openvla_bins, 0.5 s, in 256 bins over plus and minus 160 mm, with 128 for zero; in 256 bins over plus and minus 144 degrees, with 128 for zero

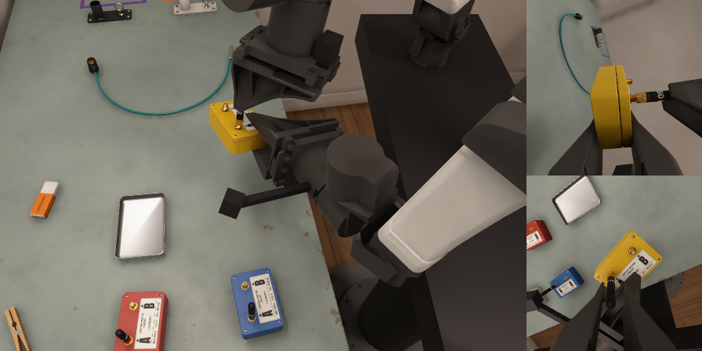R -23 -96 503, -17 70 70, 45 -58 68, 22. L -16 -67 560, -45 -67 59, 14 -71 -69, 27. Camera 559, 1 -56 -83

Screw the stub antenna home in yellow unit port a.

126 130 126 129 125 125 0 128 128 128 128 128 128 59
